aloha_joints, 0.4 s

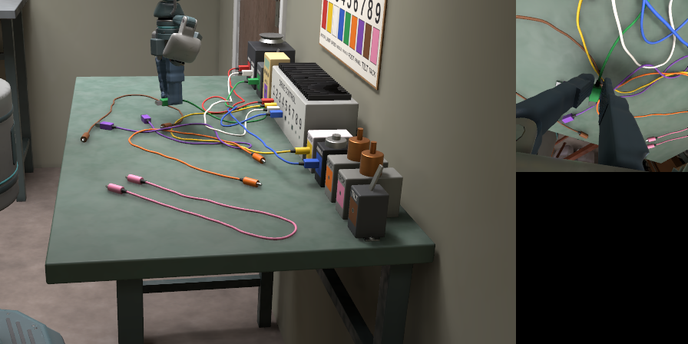R joints 22 29 112 -11 37 161, 493 -220 65, -1 -12 -99, 11 -99 12, 14. Torso joints 137. Base. Camera -40 -1741 520, 41 84 -36, 90 -43 4
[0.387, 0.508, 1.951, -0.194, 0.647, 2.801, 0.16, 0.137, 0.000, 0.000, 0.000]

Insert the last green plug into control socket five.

[0.422, 0.529, 1.877, -0.139, 0.635, 2.155, 0.00, 0.137, 0.000, 0.000, 0.000]
